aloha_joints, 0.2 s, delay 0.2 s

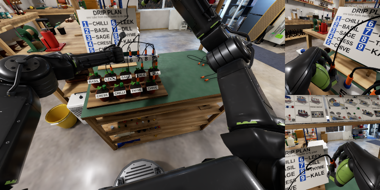R joints 102 25 -62 66 39 -62 82, 733 -156 448, 67 42 -61, 72 -55 42, 2, tips 18 34 106, 18 57 107, 7 45 62, -10 43 56, -22 42 51. L joints 102 4 -112 59 41 -65 143, 752 36 191, 70 -27 -66, -53 -81 -23, 3, tips 21 -33 106, 19 -58 108, 7 -45 62, -10 -43 56, -22 -41 51. Torso joints 374. Base. Camera 101 -17 491, 65 -14 -74, -21 -98 0
[1.773, 0.070, -1.953, 1.029, 0.719, -1.143, 2.501, 0.03, 0.021, -0.033, 0.106, 0.019, -0.058, 0.108, 0.007, -0.045, 0.062, -0.010, -0.043, 0.056, -0.022, -0.041, 0.051, 1.775, 0.437, -1.083, 1.145, 0.680, -1.082, 1.432, 0.02, 0.018, 0.034, 0.106, 0.018, 0.057, 0.107, 0.007, 0.045, 0.062, -0.010, 0.043, 0.056, -0.022, 0.042, 0.051, 0.374, 0.000, 0.000, 0.000]

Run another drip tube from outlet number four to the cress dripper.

[1.773, 0.069, -1.954, 1.027, 0.718, -1.142, 2.501, 0.13, 0.018, -0.028, 0.106, 0.017, -0.066, 0.107, 0.007, -0.045, 0.069, -0.010, -0.042, 0.060, -0.021, -0.040, 0.055, 1.775, 0.437, -1.083, 1.146, 0.679, -1.082, 1.432, 0.00, 0.018, 0.041, 0.103, 0.019, 0.050, 0.103, 0.007, 0.045, 0.062, -0.010, 0.043, 0.056, -0.022, 0.042, 0.051, 0.374, 0.000, 0.000, 0.000]
